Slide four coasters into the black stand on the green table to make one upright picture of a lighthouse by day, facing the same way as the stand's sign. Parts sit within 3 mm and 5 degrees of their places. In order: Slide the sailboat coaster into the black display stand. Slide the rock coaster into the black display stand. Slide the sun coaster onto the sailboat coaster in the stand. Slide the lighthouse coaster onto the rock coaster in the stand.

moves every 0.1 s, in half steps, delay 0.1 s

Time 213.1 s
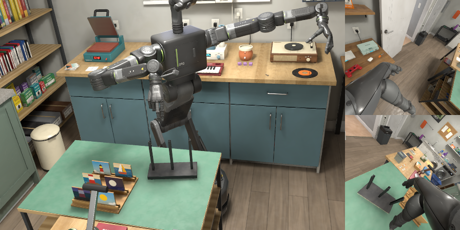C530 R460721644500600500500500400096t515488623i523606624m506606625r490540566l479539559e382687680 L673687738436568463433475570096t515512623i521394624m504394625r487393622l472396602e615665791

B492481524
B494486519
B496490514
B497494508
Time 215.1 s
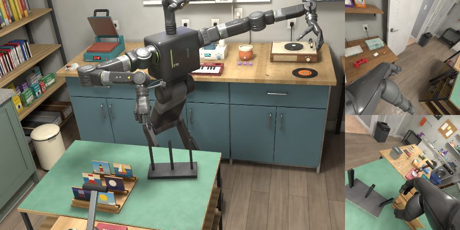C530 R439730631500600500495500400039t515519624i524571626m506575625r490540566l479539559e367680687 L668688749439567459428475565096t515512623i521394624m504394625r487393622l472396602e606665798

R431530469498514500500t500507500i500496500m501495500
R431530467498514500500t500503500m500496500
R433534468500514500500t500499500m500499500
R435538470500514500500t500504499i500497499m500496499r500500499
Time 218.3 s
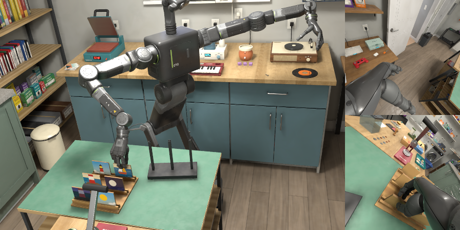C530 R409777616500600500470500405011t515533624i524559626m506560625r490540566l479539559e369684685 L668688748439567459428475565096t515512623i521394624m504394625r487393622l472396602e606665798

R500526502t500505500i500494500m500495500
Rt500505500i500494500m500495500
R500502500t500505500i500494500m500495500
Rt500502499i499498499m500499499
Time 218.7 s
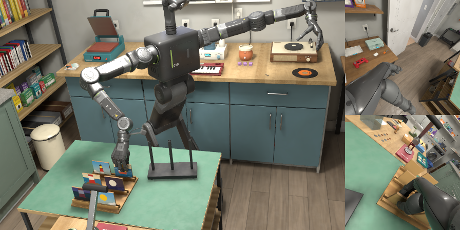C530 R409780616499600500470500405003t515536625i525554627m507555626r490540566l479539559e370685684 L668688748439567459428475565096t515512623i521394624m504394625r487393622l472396602e606665798

Rt500507497i498496498m500498498r500501499l500501499
Rt501510496i498495497m499497498r500500497l501500497
Ri499498498l501500497
Ri500498498r500500497l501501497
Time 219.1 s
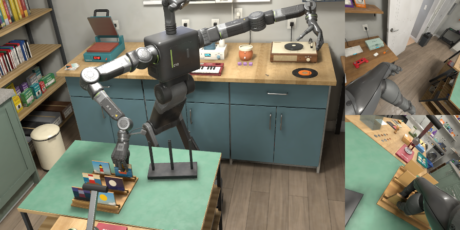C530 R409780616500600500470500405002t515536625i523552626m506553625r490540564l479539557e370686684 L668688748439567459428475565096t515512623i521394624m504394625r487393622l472396602e606665798

Ri500498498r500500497l501500497
Ri500498498r500500497l500500498
Rt501510497i500498498r500500497l500500498
R498496500
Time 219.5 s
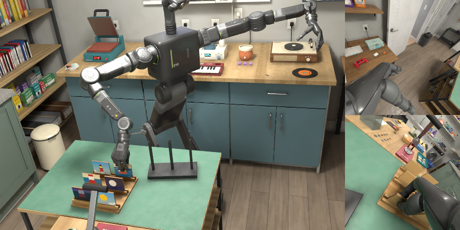C530 R409780616499600500470500405002t515536625i524552626m506553625r491540560l479539554e370686684 L668688748439567459428475565096t515512623i521394624m504394625r487393622l472396602e606665798

R498478500i499498498r500501497l500501498
R500456500
R500432500
R500424502500498500500i500498498r499501499l500501499
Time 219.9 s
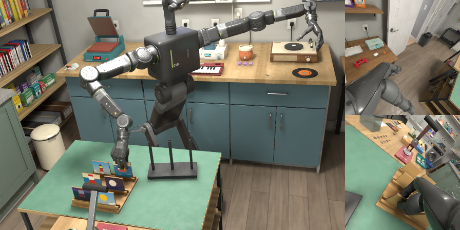C530 R409774616500600500470500405002t514536624i523552626m506554625r491541558l479540552e368683686 L667688748439567459428475565096t515512623i521394624m504394625r487393622l472396602e606665798

R498428500500486500500
R500444502500470498500e479476534
R500454500502460498500i500499498r500501499l500501499
R500456500502458498500
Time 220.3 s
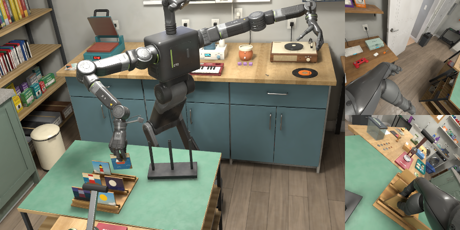C530 R409762616500600500486500401002t514536624i524552626m506554625r490542557l478541551e364678693 L668688749439567459428475565096t515512623i521394624m504394625r487393622l472396602e606666798

R500456500502458498500
R502456500502456498500
R506456501502456498500
R508458502502456498500i498495499m500496498r500501499
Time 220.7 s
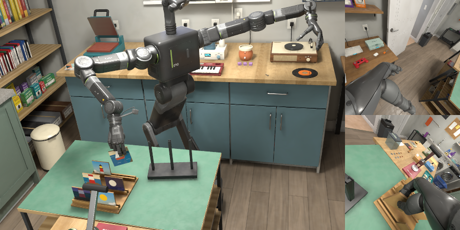C530 R409754616500600502514502401002t515537624i524554625m506555625r490542556l478542551e362673697 L667688749439567459428475565096t515512623i521394624m504394625r487393622l472396602e606666798

R508460500500458498500
R508460500500456498500
R510462500502456498500
R510460502502456498500
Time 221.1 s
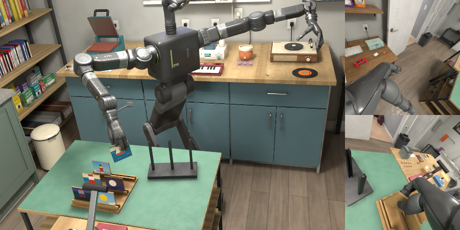C530 R411746616501600503541503409002t515537624i524554626m506555625r490543556l478542551e361671699 L667688749439567459428475565096t515512623i521394624m504394625r487393622l472396602e606666798

R514462501503456496500
R514462503502456498500
R514464501502456498500
R514464501502458498500
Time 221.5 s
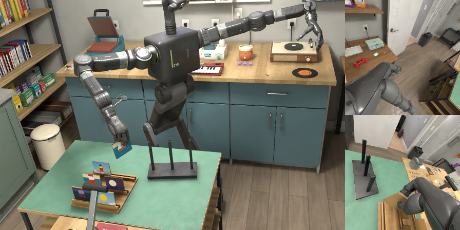C530 R413739617501600505566503425002t515537624i524554626m506555625r490543556l478542551e361673699 L667688749439567459428475565096t515512623i521394624m504394625r487393622l472396602e606666798

R516464501502458498500
R518466504502458498500
R518466502502456498500
R522468503502456498500
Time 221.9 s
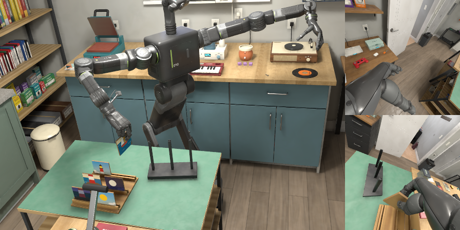C530 R417733617500600506584503446002t515537624i524554626m506555625r490543556l478542551e363676695 L667688748439567459428475565096t515512623i521394624m504394625r487393622l472396602e606666798

R524468503502456498500
R526472503502458498500
R528476504502458498500
R532482505502458498500
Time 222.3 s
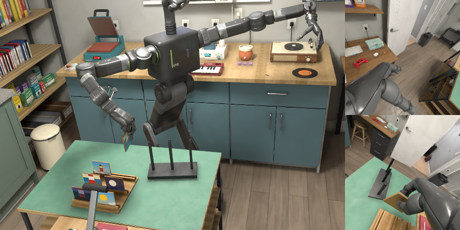C530 R422727618499600508596503473002t515537624i524554626m506555625r490543556l478542551e367680688 L667688748439567459428475565096t515512623i521394624m504394625r487393622l472396602e606666798

R534488505502458500500t502508498m500495497
R536492503502458500500
R538496504502458498500
R538496506502456498500
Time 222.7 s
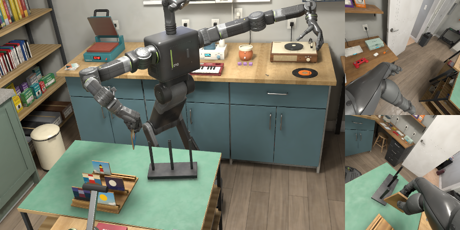C530 R429726619498600509600502501002t515537624i524554626m506554625r490543556l478542551e373684680 L668688748439567459428475565096t515512623i521394624m504394625r487393622l472396602e606665798

R538498506502456498500
R538498506502458498500
R538498506502458498500e545510458
R538498506502458498500
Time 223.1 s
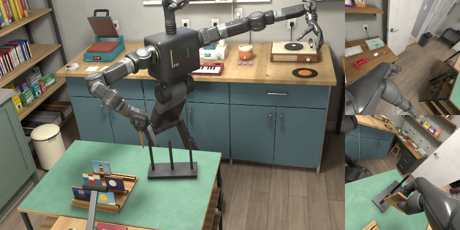C530 R436726620496599509596501529002t515537624i524554626m506554625r490543556l478542551e382688672 L668688748439567459428475565096t515512623i521394624m504394625r487393622l472396602e606665798

R538498506502456498500
R538498506502458498500
R537498508500458500500
R537498508500458500500
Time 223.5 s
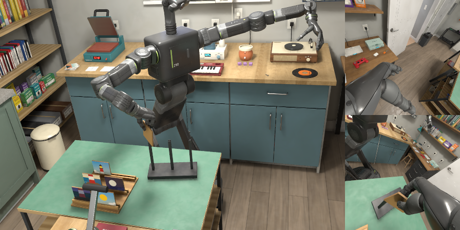C530 R443726620495599509583499555002t515537624i524554626m506554625r490543556l478542551e391690665 L668688748439567459428475565096t515512623i521394624m504394625r487393622l472396602e606665798

R537498508502456498500
R538498506502458498500
R540498506502458498500
R537498508502458498500e554492477
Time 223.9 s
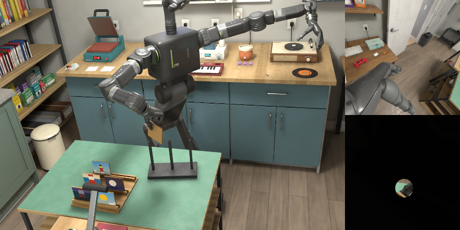C530 R451726621493599509564498577002t515537624i524554626m506554625r490543556l478542551e402691659 L668688748439567459428475565096t515512623i521394624m504394625r487393622l472396602e606665798

R537498508502458498500e552470476
R539498508502458498500e549452480
R540498506500458498500e554448478
R540498506500456498500e558450486
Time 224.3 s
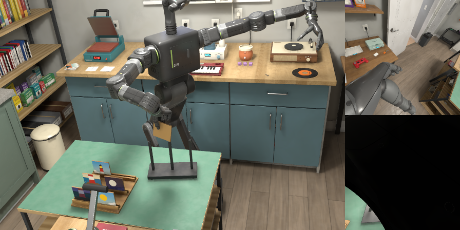C530 R459726623492599508540496592002t515537624i524554626m506554625r490543556l478542551e412684655 L668688748439567459428475565096t515512623i521394624m504394625r487393622l472396602e606665798

R540498506502458498500e564452487
R541498509502458498500i499495498m500497499e566454489
R545498507500466498500e565466493
R547498508500474500500e560480494
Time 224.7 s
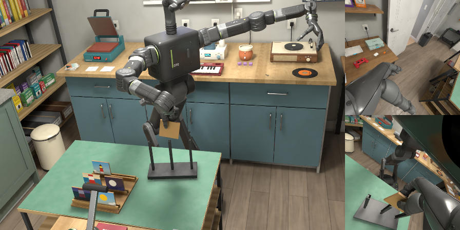C530 R468726624491599507514495599002t515537624i524554626m507554625r490543556l478542551e424675653 L668688748439567459428475565096t515512623i521394624m504394625r487393622l472396602e606665798

R547508508500486500500e554494495
R539514508
R523514505
R508510502
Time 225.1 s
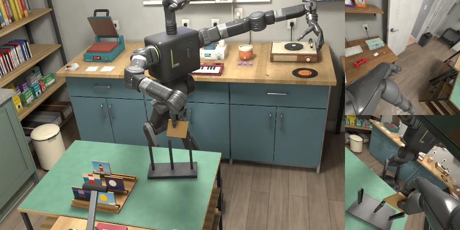C530 R476728625490599506507495600002t515537624i524554626m507554625r490543556l478542551e432675652 L668688748439567459429475565096t515512623i521394624m504394625r487393622l472396602e606665798

hold
hold
R496498501
hold
hold
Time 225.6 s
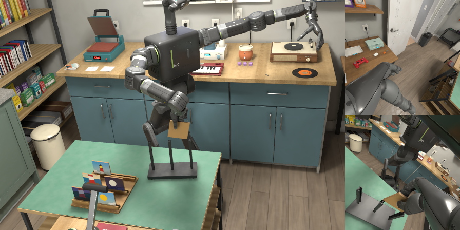C530 R476729625490599506507495600002t515537624i524554626m507554625r490543556l478542551e432675652 L668688748439567459429475565096t515512623i521394624m504394625r487393622l472396602e606665798

Ri499496498m499496497
hold
R494498501
hold
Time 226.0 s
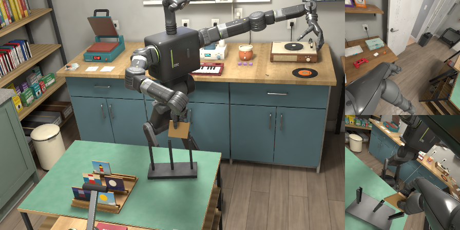C530 R476729625490599506507495600002t515537624i524554625m506554624r490543556l478542551e432675652 L668688748439567459429475565096t515512623i521394624m504394625r487393622l472396602e606665798

hold
hold
R497500505495500495500
R498502508488498489500
R496504507488498487500
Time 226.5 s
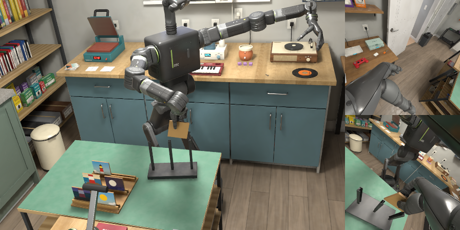C530 R476729625492600504507496600002t515537624i524554625m506554624r490543556l478542551e428675653 L668688748439567459429475565096t515512623i521394624m504394625r487393622l472396602e606665798

R495506503492498490500
R496512501
R498518502498500498500
R502516500
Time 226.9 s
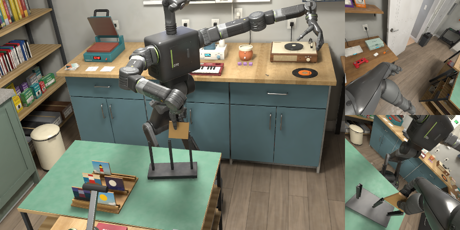C530 R476731625497600499506501600002t515537624i524554625m506554624r490543556l478542551e425676653 L668688749439567459428475565096t515512623i521394624m504394625r487393622l472396602e606665798

R506512499
R504512501
R498514502498500498500
R489518502499500494500m500497499
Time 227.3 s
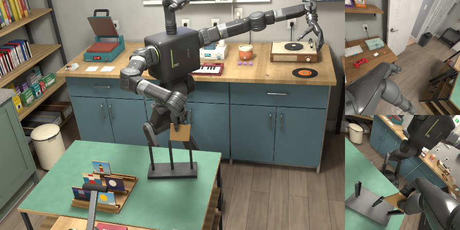C530 R477734625497600499506501600002t515537624i524554625m506554624r490543556l478542551e425677653 L668688748439567459429475565096t515512623i521394624m504394625r487393622l472396602e606665798

R487516501500500492500
R489512502499500494500
hold
hold
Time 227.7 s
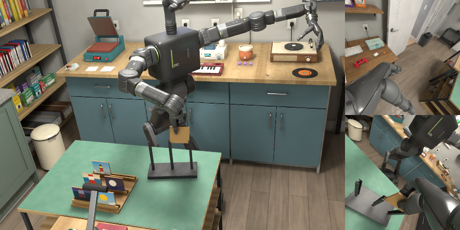C530 R476737625502600498506502600002t515537624i524554625m506554624r490543556l478542551e423678653 L668688748439567459428475565096t515512623i521394624m504394625r487393622l472396602e606665798

hold
R492512500501500494500e494502501
R487528501500500488500e481510502
R485548501501502486500e482522500
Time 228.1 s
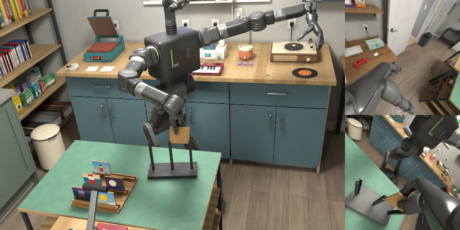C530 R475738625504600498506501600002t515537624i524554625m506554625r490543556l478542551e421679653 L668688748439567459429475565096t515512623i521394624m504394625r487393622l472396602e606665798

R489560502500500490500e489526502
R496576501500500500500
R498584500500500508500
R500594498501500515500
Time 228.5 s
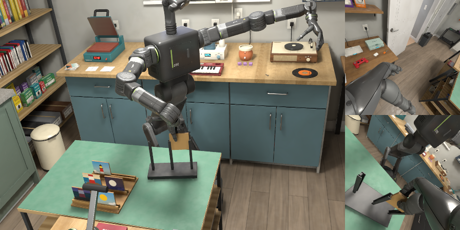C530 R474751626508600499507501600002t515537624i524554625m506554624r490543556l478542551e422685653 L668688748439567459428475565096t515512623i521394624m504394625r487393622l472396602e606665798

R500590500501500513500
R500588500500500508500e543538501
R498576502e533536501
R496560501
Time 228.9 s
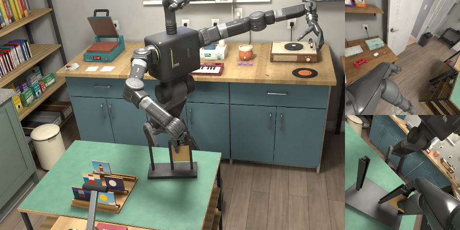C530 R475769625500600500507500600002t515537624i524554625m506554624r490543556l478542551e430693653 L668688748439567459429475565096t515512623i521394624m504394625r487393622l472396602e606665798

R496546501
R496526499
R498514500
hold
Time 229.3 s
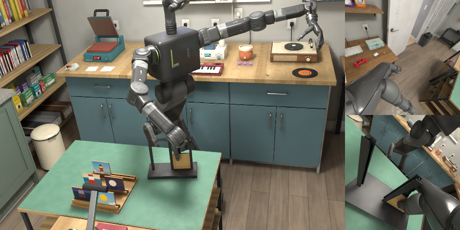C530 R474777625500600500507500600002t515537624i524554625m506554624r490543556l478542551e432697653 L668688748439567459428475565096t515512623i521394624m504394625r487393622l472396602e606665798

hold
hold
R498502500t500504499i500498500m500498500
Rt501500500i500499500m500499500
R498502502t500499500i500501500m500501500
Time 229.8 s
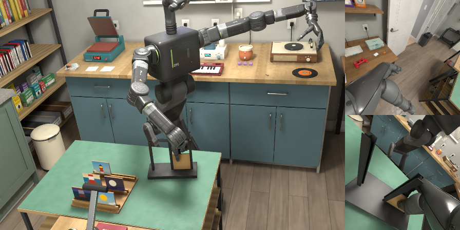C530 R474778625500600499507501600003t515537625i524555626m506555625r490543556l478542551e432698653 L668688748439567459429475565096t515512623i521394624m504394625r487393622l472396602e606665798

Rt500498500i500502500m500502500
R498496502t500498500i500503500m500503500
R498494502t500497500i500503500m500503500
R498486500t500492500i500509500m500508500r500499504l500498503
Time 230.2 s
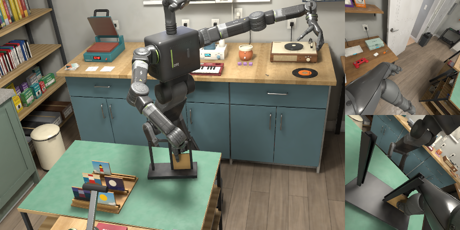C530 R474777625500600499507501600008t515534625i524557626m506557625r490543556l478542551e432697653 L668688748439567459429475565096t515512623i521394624m504394625r487393622l472396602e606665798

R498480500t500492500i500510500m500510501r500499503
R498466502r500498507l501498506
R498450502m500504500r500499504l500500504
R496422501l500500502e478454496
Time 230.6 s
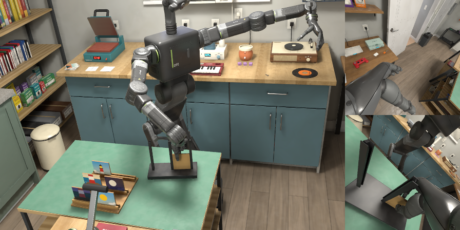C530 R474772625500600499507501600025t515526625i524567626m506567626r490541562l478540556e430695653 L668688748439567459429475565096t515512623i521394624m504394625r487393622l472396602e606665798

R496398499r500500502l500500502
R496384501
R496380501r500500502
R486392499r500500502l501500501e481452504
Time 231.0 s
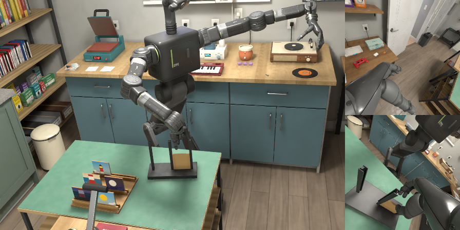C530 R474751625501600499507501600026t515526625i524567626m506567625r490541564l478540558e424684653 L668688749439567459429475565096t515512623i521394624m504394625r487393622l472396602e606665798

R473410494500502502500
R461442492502516502500l500500501
R455466491502530500500
R449486489500540498500l500499501
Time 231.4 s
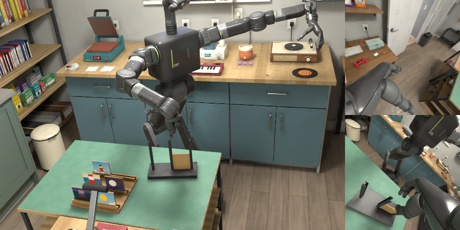C530 R469738624500600499516501599026t515526625i524567626m506567625r490541565l478540559e417678654 L668688748439567459429475565096t515512623i521394624m504394625r487393622l472396602e606665798

R447494489500542500500
R449498489500542500500
R453500490500542500500
R453500490500542498500e446496522
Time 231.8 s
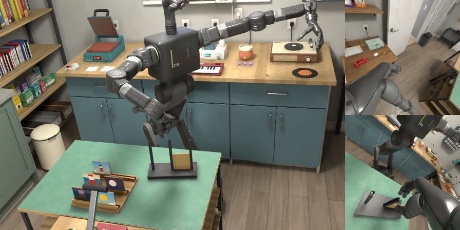C530 R459738622500600499543501590026t515526625i524567626m506567625r490541565l479539560e406679657 L668688748439567459429475565096t515512623i521394624m504394625r487393622l472396602e606665798

R453500490500542500500
R451500490500542500500
R453502492500542500500
R453502492500542498500
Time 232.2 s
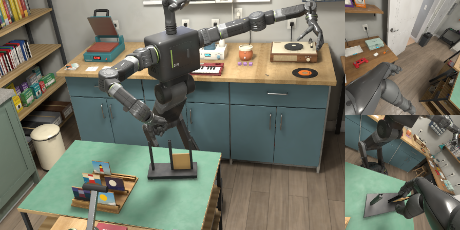C530 R450738620499600500566501575026t515526625i524567626m506567625r490541565l479539560e396679662 L668688748439567459429475565096t515512623i521394624m504394625r487393622l472396602e606665798

R453500490500542500500
R455500491500542500500
R455500491498542500500
R455500491498542500500
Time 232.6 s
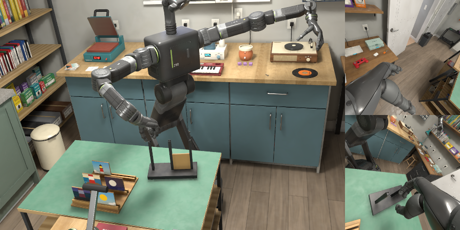C530 R442738618499600500585501553026t515526625i524567626m506567625r490541565l479539560e387680668 L668688748439567459428475565096t515512623i521394624m504394625r487393622l472396602e606665798

R455500491498542500500
R457500491500542500500
R457500491500542500500
R457502491500542500500
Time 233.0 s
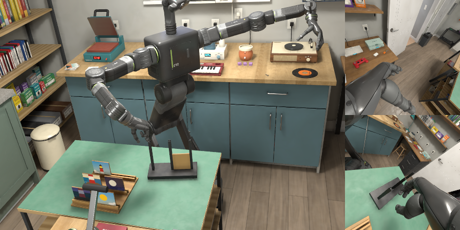C530 R433739615499600500596501527026t515526625i524567626m506567625r490541565l479539560e379682674 L668688748439567459428475565096t515512623i521394624m504394625r487393622l472396602e606665798

R457502491500542498500
R457504493500542500500
R458506493498542500500
R459508491498542500500
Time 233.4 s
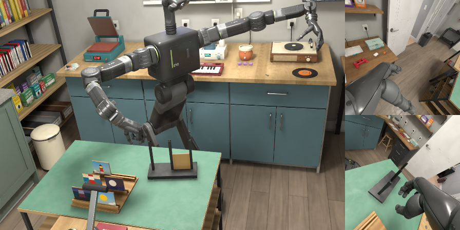C530 R425740614499600500600501499026t515526625i524567626m506567625r490541565l479539560e372683681 L668688748439567459428475565096t515512623i521394624m504394625r487393622l472396602e606665798

R461508492500538500500
R473504494500526500500
hold
hold
